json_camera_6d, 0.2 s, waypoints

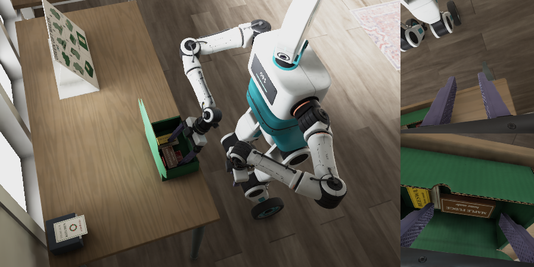R -106 79 1657, -60 58 55, 35 81 -48, 120. L 137 173 1493, 0 43 90, 15 89 -43, 40. Base. Camera 1514, 6 -53 -85
{"right": {"position": [-0.106, 0.079, 1.657], "rotation": [0.724, 0.093, 0.684, 0.348, 0.807, -0.478], "gripper": 0.120}, "left": {"position": [0.137, 0.173, 1.493], "rotation": [0.989, -0.132, 0.061, 0.145, 0.891, -0.430], "gripper": 0.040}, "base": [0.000, 0.000, 0.000]}

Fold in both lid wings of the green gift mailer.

{"right": {"position": [-0.078, 0.050, 1.631], "rotation": [0.724, 0.093, 0.684, 0.348, 0.807, -0.478], "gripper": 0.120}, "left": {"position": [0.100, 0.157, 1.479], "rotation": [0.930, -0.365, 0.043, 0.362, 0.888, -0.283], "gripper": 0.040}, "base": [0.000, 0.000, 0.000]}
